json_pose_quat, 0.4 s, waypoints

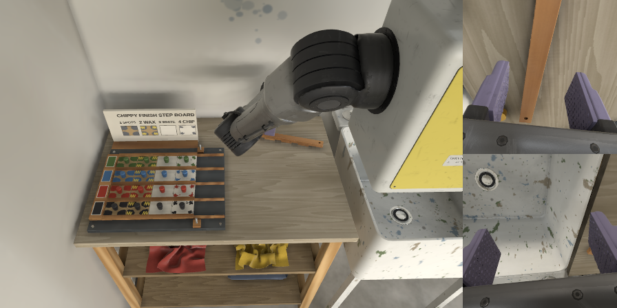R 222 -185 1028, -2 13 -99, -24 96 13, 94. L 511 220 887, 0 0 -100, -96 27 0, 60. Base. Camera -408 394 1743, 67 -2 -74, -2 -100 0
{"right": {"position": [0.222, -0.185, 1.028], "rotation": [0.001, -0.123, 0.990, 0.068], "gripper": 0.094}, "left": {"position": [0.511, 0.220, 0.887], "rotation": [0.002, 0.603, -0.798, -0.001], "gripper": 0.060}, "base": [0.000, 0.000, 0.000]}

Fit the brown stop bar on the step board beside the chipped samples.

{"right": {"position": [0.221, -0.185, 1.028]}, "left": {"position": [0.512, 0.213, 0.884], "rotation": [0.000, 0.606, -0.796, 0.000]}}
